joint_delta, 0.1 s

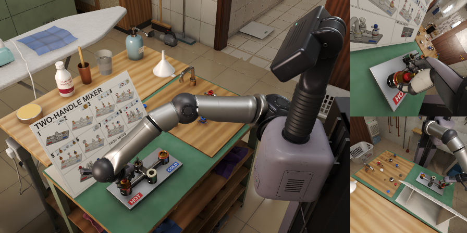R joints 106 -8 34 53 126 93 -28, 542 -53 72, 0 0 -100, -35 -94 0, 29, tips 14 15 104, 20 58 105, 5 57 106, -8 36 47. Torso joints 749. Base. Camera 302 626 1000, 7 -74 -67, -100 -9 -1

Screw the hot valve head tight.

R593530497713368337382509t499498500i500506500m500507500r500498505 B500500500
